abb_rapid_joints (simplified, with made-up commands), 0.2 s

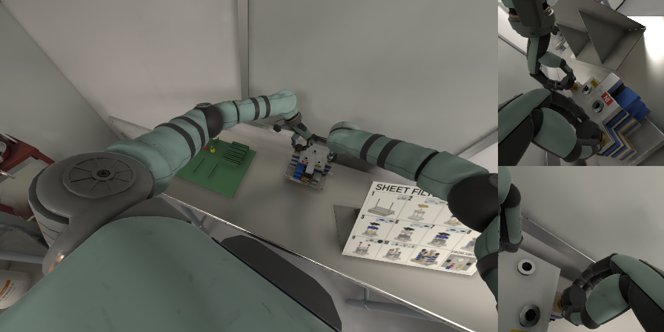R joints 84 16 -96 59 76 -73 111, 593 -12 160, 0 -1 -100, 97 -25 0, 26, tips 13 21 104, 19 59 105, 3 60 105. L joints 63 34 -60 54 122 -70 -39, 571 121 160, 0 0 -100, -22 98 0, 26, tips 14 -20 105, 18 -58 105, 3 -59 105. Torso joints 440. Base. Head 33 54. Camera 58 42 673, 50 32 -81, 54 -84 0
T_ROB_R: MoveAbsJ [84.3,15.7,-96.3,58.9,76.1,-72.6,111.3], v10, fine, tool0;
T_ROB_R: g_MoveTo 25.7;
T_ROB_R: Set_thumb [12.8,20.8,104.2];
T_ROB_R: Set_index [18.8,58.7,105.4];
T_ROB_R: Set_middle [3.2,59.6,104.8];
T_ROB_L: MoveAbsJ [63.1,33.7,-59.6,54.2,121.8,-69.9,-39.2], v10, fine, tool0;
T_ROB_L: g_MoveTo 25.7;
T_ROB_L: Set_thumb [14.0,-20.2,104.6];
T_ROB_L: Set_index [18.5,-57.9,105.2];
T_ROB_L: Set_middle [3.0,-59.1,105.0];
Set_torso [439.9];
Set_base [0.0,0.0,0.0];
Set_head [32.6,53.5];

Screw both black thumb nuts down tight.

T_ROB_R: MoveAbsJ [84.1,17.1,-96.1,60.5,74.8,-70.3,107.9], v40, fine, tool0;
T_ROB_R: g_MoveTo 27.0;
T_ROB_R: Set_thumb [12.8,19.7,104.2];
T_ROB_R: Set_index [18.9,60.2,105.4];
T_ROB_R: Set_middle [3.1,61.1,104.8];
T_ROB_L: MoveAbsJ [62.8,34.8,-60.4,56.5,119.5,-67.2,-35.3], v50, fine, tool0;
T_ROB_L: g_MoveTo 26.8;
T_ROB_L: Set_thumb [13.6,-19.3,104.6];
T_ROB_L: Set_index [18.5,-59.1,105.3];
T_ROB_L: Set_middle [3.0,-60.7,105.1];
Set_head [32.5,53.5];
